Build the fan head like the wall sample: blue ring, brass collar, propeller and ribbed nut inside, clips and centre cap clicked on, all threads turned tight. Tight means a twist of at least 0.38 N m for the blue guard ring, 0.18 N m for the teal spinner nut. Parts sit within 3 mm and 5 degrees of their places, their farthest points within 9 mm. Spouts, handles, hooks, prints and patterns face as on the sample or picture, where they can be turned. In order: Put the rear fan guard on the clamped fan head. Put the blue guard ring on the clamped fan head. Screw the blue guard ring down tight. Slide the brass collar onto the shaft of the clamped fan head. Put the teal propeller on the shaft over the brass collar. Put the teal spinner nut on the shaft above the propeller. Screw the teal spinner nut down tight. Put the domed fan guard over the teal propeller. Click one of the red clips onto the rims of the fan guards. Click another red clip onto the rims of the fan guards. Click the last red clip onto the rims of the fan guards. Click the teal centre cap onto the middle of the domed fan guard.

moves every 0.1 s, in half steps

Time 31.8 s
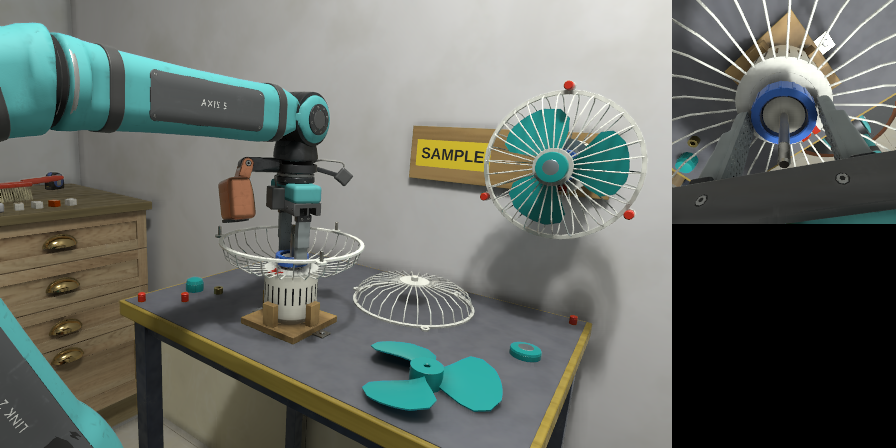C512 R484556436500600500548500412060

R499498498500468500494
R499500498500540500500
R499500498500594500494
R499500498500628500500
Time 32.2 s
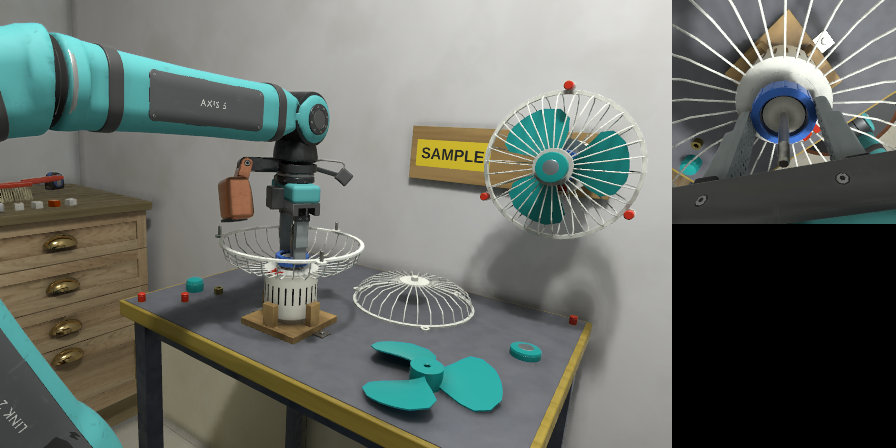C512 R484556436500600500536500407055

R499500498500640500500
R499500498500644500500
R499500498500644500500
R499500498500644500500
